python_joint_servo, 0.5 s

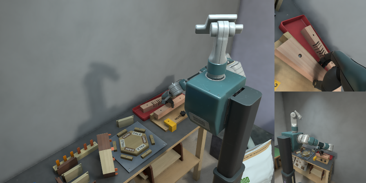R joints 57 52 -95 109 19 -73 74, 482 -219 81, -8 -30 -95, 100 -6 -6, 39, tips 15 20 124, 24 74 125, 6 74 125, -10 43 56, -22 42 50. Torso joints 812. Base. Camera -411 814 1186, 62 -52 -59, -67 -74 -5
arm.servo_j([0.989, 0.915, -1.663, 1.904, 0.340, -1.277, 1.294])
arm.gripper.move(0.039)
arm.move_thumb(0.015, 0.020, 0.124)
arm.move_index(0.024, 0.074, 0.125)
arm.move_middle(0.006, 0.074, 0.125)
arm.move_ring(-0.010, 0.043, 0.056)
arm.move_little(-0.022, 0.042, 0.050)
torso.move(0.812)
base.move(0.000, 0.000, 0.000)

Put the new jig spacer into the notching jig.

arm.servo_j([0.991, 0.914, -1.662, 1.901, 0.342, -1.277, 1.292])
arm.gripper.move(0.049)
arm.move_thumb(0.015, 0.023, 0.124)
arm.move_index(0.024, 0.086, 0.126)
arm.move_middle(0.007, 0.092, 0.127)
arm.move_ring(-0.010, 0.042, 0.056)
arm.move_little(-0.021, 0.041, 0.051)
